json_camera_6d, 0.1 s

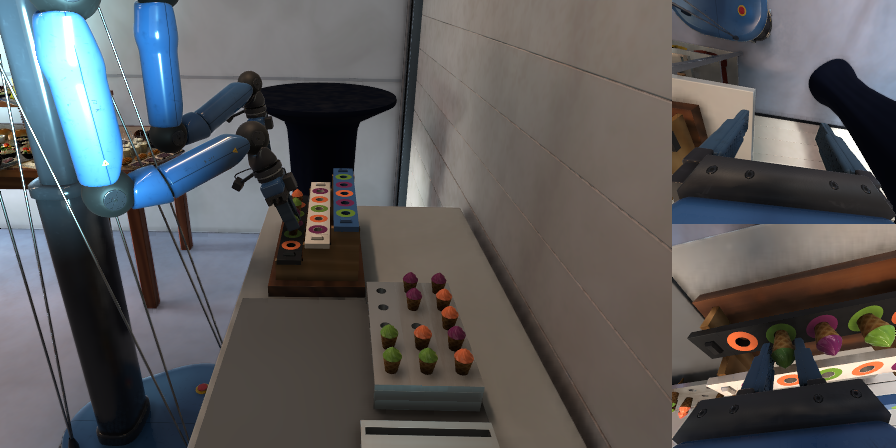R -104 -7 1184, 38 83 40, 1 -44 90, 31. L -234 -231 1594, 13 89 43, 2 -44 90, 94. Base. Camera 638, 1 -90 -44
{"right": {"position": [-0.104, -0.007, 1.184], "rotation": [-0.926, 0.334, 0.173, 0.010, -0.438, 0.899], "gripper": 0.031}, "left": {"position": [-0.234, -0.231, 1.594], "rotation": [-0.991, 0.110, 0.076, 0.020, -0.441, 0.898], "gripper": 0.094}, "base": [0.000, 0.000, 0.000]}

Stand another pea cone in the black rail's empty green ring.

{"right": {"position": [-0.104, -0.002, 1.187], "rotation": [-0.926, 0.334, 0.173, 0.009, -0.439, 0.898], "gripper": 0.030}, "left": {"position": [-0.234, -0.231, 1.594], "rotation": [-0.991, 0.110, 0.076, 0.020, -0.440, 0.898], "gripper": 0.094}, "base": [0.000, 0.000, 0.000]}
